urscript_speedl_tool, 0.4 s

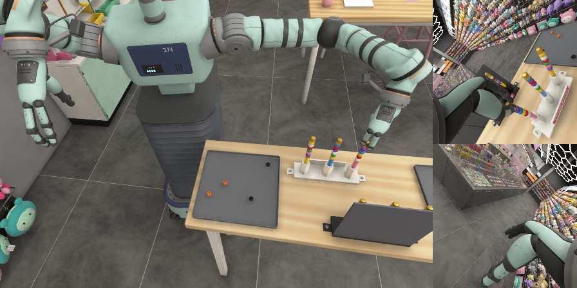R -323 341 348, 0 100 0, -3 0 -100, 81, tips 13 -10 103, 18 89 104, 3 90 105. L 356 608 461, 0 100 0, 50 0 87, 3, tips 18 -31 104, 21 -47 105, 4 -47 104. Base. Camera 1592, -7 78 62, 100 9 0

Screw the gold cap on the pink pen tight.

speedl(in_tool([0.001, 0.001, 0.000, 0.00, 0.00, 0.00]), a=5) # right
rq_move(0) # right
set_thumb([0.000, 0.000, 0.000]) # right
set_index([0.000, 0.000, 0.000]) # right
set_middle([0.000, 0.000, 0.000]) # right
speedl(in_tool([-0.002, -0.001, 0.000, 0.01, 0.00, 1.19]), a=5) # left
rq_move(255) # left
set_thumb([-0.007, 0.000, 0.000]) # left
set_index([-0.001, 0.003, -0.001]) # left
set_middle([0.000, 0.000, 0.000]) # left
set_base([0.000, 0.000, 0.000])
